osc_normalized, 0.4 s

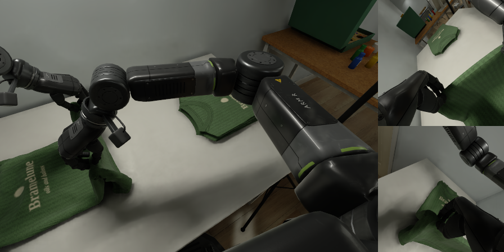R 369 126 143, 4 3 -100, -17 99 3, 1, tips 15 43 122, 21 59 125, 4 59 125, -13 55 121, -28 56 109. L 579 162 143, 11 6 -99, -17 98 4, 2, tips 17 -42 122, 21 -60 125, 4 -59 125, -13 -54 122, -28 -56 109. Base. Head -20 49. Camera 94 -25 557, 57 -23 -79, -34 -94 2

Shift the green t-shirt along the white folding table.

[-0.004, 0.034, 0.165, 0.003, 0.015, 0.014, 1.00, 0.000, 0.000, 0.000, 0.000, 0.000, 0.000, 0.000, 0.000, 0.000, 0.000, 0.000, 0.000, 0.000, 0.000, 0.000, -0.006, 0.028, 0.167, -0.006, -0.011, 0.000, 1.00, 0.000, 0.000, 0.000, 0.000, 0.000, 0.000, 0.000, 0.000, 0.000, 0.000, 0.000, 0.000, 0.000, 0.000, 0.000, 0.000, 0.000, 0.000, 0.000, 0.000]
